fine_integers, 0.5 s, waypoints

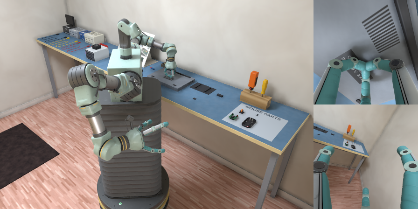R 174 -489 1098, 88 47 -8, 47 -88 -4, 142, tips 0 -82 147, 71 41 147, -71 41 147. L 318 535 847, 1 0 -100, 72 69 1, 0, tips 0 6 130, 6 -3 130, -5 -3 130. Base. Camera 137 -1358 1788, 3 84 -53, 100 -4 -1
17372,-48935,109832,-20252,-4594,-18547,14210,0,-8183,14668,7070,4080,14674,-7071,4080,14674,31827,53521,84684,12282,28798,117,0,0,612,12992,558,-312,13023,-542,-310,13032,0,0,0

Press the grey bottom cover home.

17709,-48572,109974,-20301,-4636,-18525,14210,0,-8180,14669,7068,4079,14675,-7068,4079,14675,31650,53742,85629,12385,28901,10,2846,0,-1548,11211,-2293,1312,9941,2249,1318,9948,7,-5,-3
